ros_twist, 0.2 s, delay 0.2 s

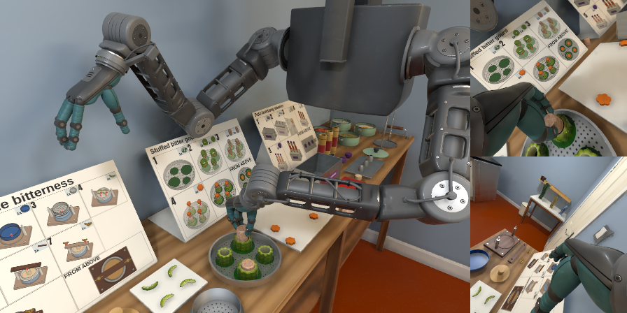R 622 -265 1224, 0 0 -100, 100 0 0, 96, tips 15 -12 123, 21 106 124, 4 106 125, -13 107 122. L 341 -105 908, -1 0 -100, 31 95 0, 26, tips 16 -26 124, 23 -67 125, 6 -68 125, -11 -43 56. Camera 888 315 1427, -71 -58 -40, -63 77 0

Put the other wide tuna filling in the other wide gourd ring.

right_twist: {linear: {x: 0.000, y: 0.000, z: 0.000}, angular: {x: 0.00, y: 0.00, z: 0.00}}
right_gripper: {position: 0.096}
right_thumb: {thumb_x: 0.000, thumb_y: 0.000, thumb_z: 0.000}
right_index: {index_x: 0.000, index_y: 0.000, index_z: 0.000}
right_middle: {middle_x: 0.000, middle_y: 0.000, middle_z: 0.000}
right_ring: {ring_x: 0.000, ring_y: 0.000, ring_z: 0.000}
left_twist: {linear: {x: 0.000, y: 0.002, z: -0.023}, angular: {x: 0.03, y: 0.04, z: 0.00}}
left_gripper: {position: 0.012}
left_thumb: {thumb_x: -0.005, thumb_y: 0.000, thumb_z: 0.000}
left_index: {index_x: 0.000, index_y: 0.000, index_z: 0.000}
left_middle: {middle_x: 0.006, middle_y: -0.001, middle_z: 0.000}
left_ring: {ring_x: 0.000, ring_y: 0.000, ring_z: 0.000}
